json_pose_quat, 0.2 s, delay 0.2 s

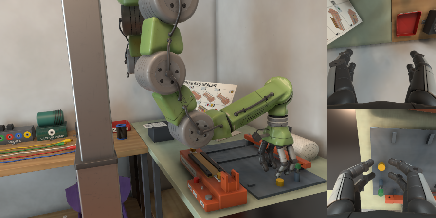R 434 -148 70, 1 1 -100, -11 99 0, 32, tips 18 -24 146, 18 24 147, -18 24 146, -18 -24 146. L 186 770 328, 5 25 -97, -99 12 -1, 126, tips 18 74 147, 18 -74 147, -18 -74 147, -18 74 147. Base. Camera -116 -852 472, 25 94 -22, 96 -27 -6
{"right": {"position": [0.434, -0.148, 0.070], "rotation": [0.007, -0.053, 0.999, 0.002], "gripper": 0.032, "thumb": [0.018, -0.024, 0.146], "index": [0.018, 0.024, 0.147], "middle": [-0.018, 0.024, 0.146], "ring": [-0.018, -0.024, 0.146]}, "left": {"position": [0.186, 0.770, 0.328], "rotation": [0.102, -0.657, 0.743, 0.080], "gripper": 0.126, "thumb": [0.018, 0.074, 0.147], "index": [0.018, -0.074, 0.147], "middle": [-0.018, -0.074, 0.147], "ring": [-0.018, 0.074, 0.147]}, "base": [0.000, 0.000, 0.000]}

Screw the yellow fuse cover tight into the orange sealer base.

{"right": {"position": [0.436, -0.149, 0.058], "rotation": [0.001, -0.051, 0.999, 0.000]}, "left": {"position": [0.184, 0.770, 0.329]}}
